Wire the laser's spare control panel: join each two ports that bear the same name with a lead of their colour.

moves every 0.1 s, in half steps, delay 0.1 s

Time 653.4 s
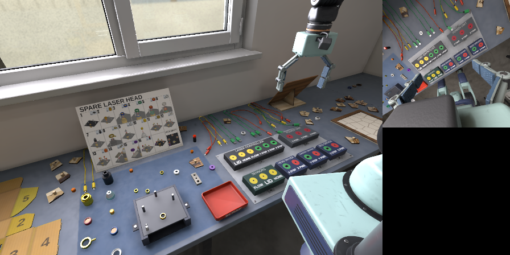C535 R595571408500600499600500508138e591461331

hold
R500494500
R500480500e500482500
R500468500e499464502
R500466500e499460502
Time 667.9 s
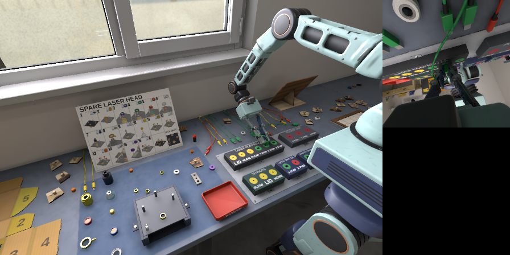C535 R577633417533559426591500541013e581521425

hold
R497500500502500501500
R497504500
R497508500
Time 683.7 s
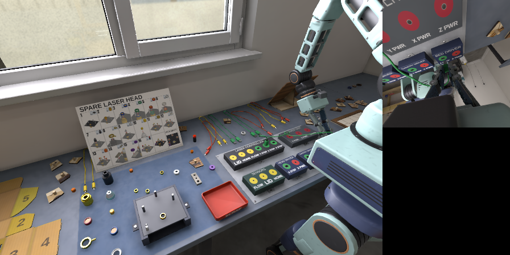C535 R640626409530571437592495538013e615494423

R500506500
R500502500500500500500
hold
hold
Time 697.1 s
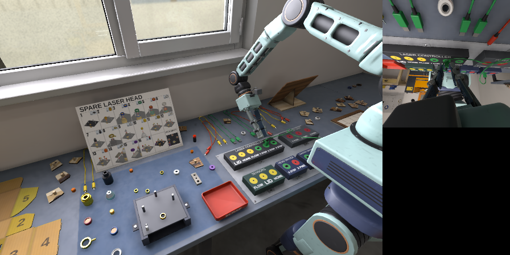C535 R575627422530566431572531562023e589514426

R501504536454438568500
R505510534454438568500
R509512534456440572500
R509512534457442575500
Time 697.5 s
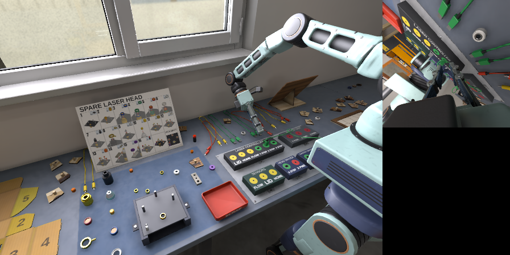C535 R575627430533558425513575564023e594530431

R513514532459442574500
R514516531463444577500
R513514532467442580500
R514512535473444580500
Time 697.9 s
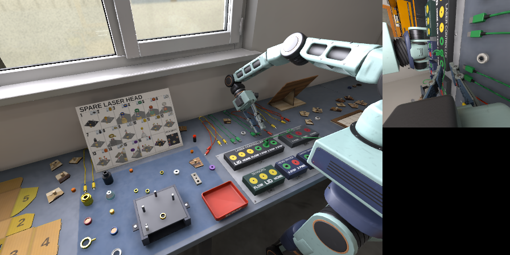C535 R577629437534554423452581535023e597545433

R512508534476442582500
R509508532480442580500
R506506525487446570500
R504508518494452558500e538476509
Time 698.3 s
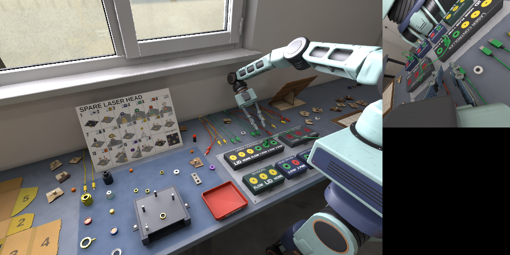C535 R580632445532560427406532485023e601547434

R503510510502468541500
R502510504506482525500
R502506501504492511500
R500504500
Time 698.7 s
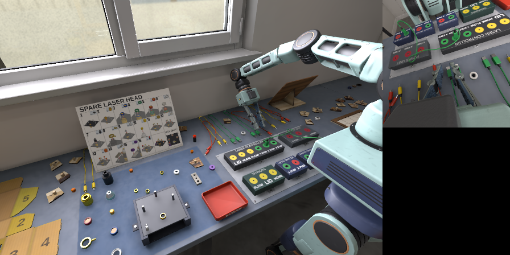C535 R581634448529570435408501461023e609541435

R501504498
R502504494
hold
R501502498
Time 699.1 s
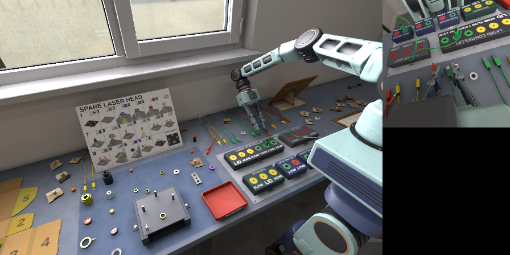C535 R581635447529570435408500460023e610541435

hold
hold
R497500508500506500500
R494502518500510500500
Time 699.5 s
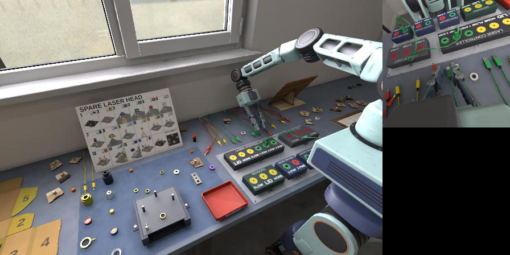C535 R581635447528570435408500460023e610541436

R492504524500514500500
R490508523500514500500
R492512521500512500500
R494514515500510500500
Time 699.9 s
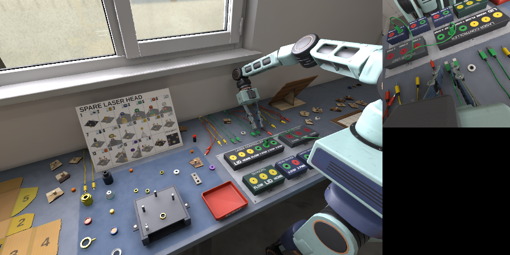C535 R579636452522570432405500470023e608546435

R497516508
R500516503
R500512500
R500508500
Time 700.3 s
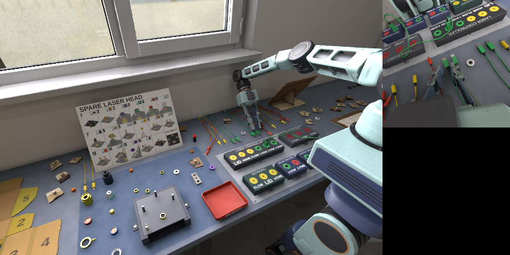C535 R579639454519570431404500473023e606551434

R502504497502494501500
R503502492502490501500
R504500488500488500500
R505500486500486500500
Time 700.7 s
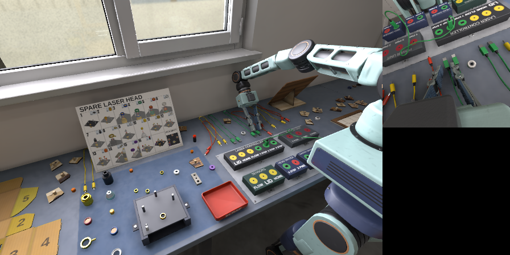C535 R579640452522571433405500468023e606550434

R504502488500486500500
R504502491500490500500
R501502496
R501502498500498500500
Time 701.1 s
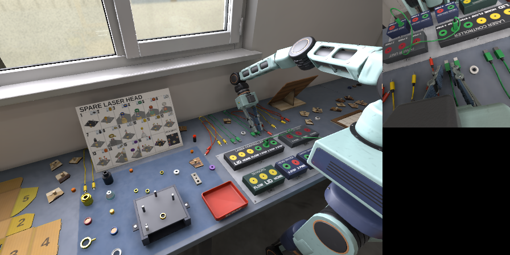C535 R580640450528571435408500460023e606548435

hold
hold
R500502500500500500477
hold
hold
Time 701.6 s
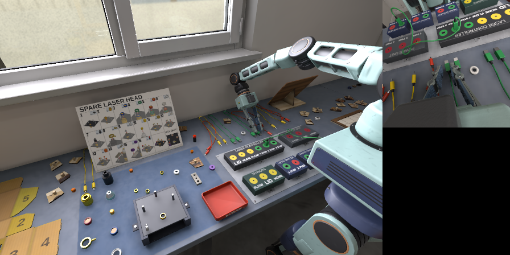C535 R580640450528571435408500460021e606548435

hold
hold
hold
hold
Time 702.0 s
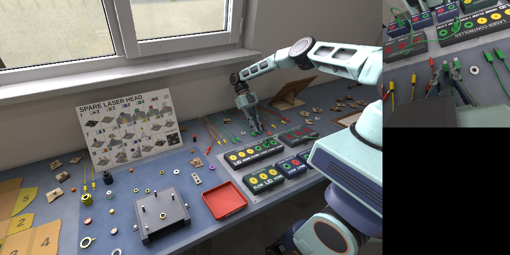C535 R580640450528571435408500460013e606548435

hold
R504498501
R509494504500498497500
R518488509500502493500
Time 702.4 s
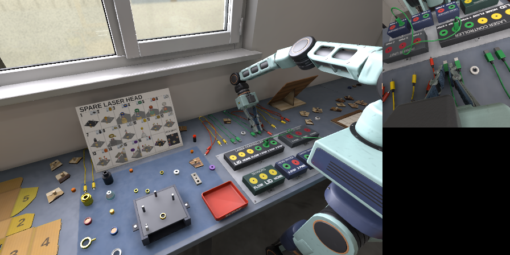C535 R581640450529571435408500460013e606547435

R526482512502510484500
R536476512509528464500
R543474510518544446500
R546474499523554435500
